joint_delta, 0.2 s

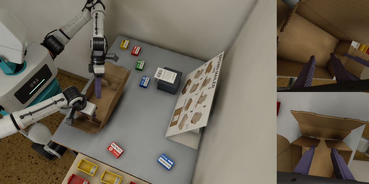R joints 129 11 -112 87 136 -74 148, 416 28 84, -6 17 -98, -99 -12 4, 46. L joints 141 61 -121 123 126 -60 97, 394 141 99, 19 -50 -85, 64 -59 49, 43. Torso joints 207. Base. Camera 823 -247 1010, -24 47 -85, 87 49 3

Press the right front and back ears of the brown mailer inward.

R490496493498495505497501 L549486498474516405663531 B500500500
